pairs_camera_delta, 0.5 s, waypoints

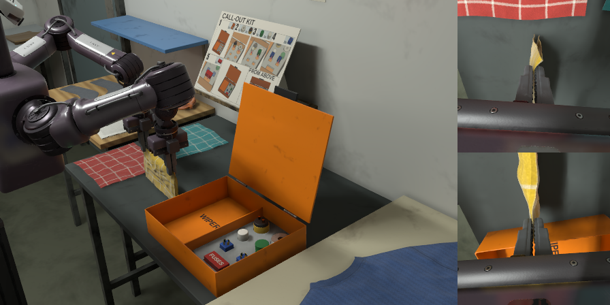R -174 54 1542, 5 89 45, 86 -27 44, 3. L -280 -18 1698, 5 89 46, 85 -28 44, 3. Base. Camera 1646, -6 -89 -45

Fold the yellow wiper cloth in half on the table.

R: position x=+0 y=+0 z=+0 rotation rx=+0.0 ry=-0.1 rz=+0.0 grip=+3 | L: position x=+0 y=+0 z=+0 rotation rx=+0.0 ry=+0.0 rz=-0.1 grip=+3 | base forward=+0 left=+0 turn_left=+0.0
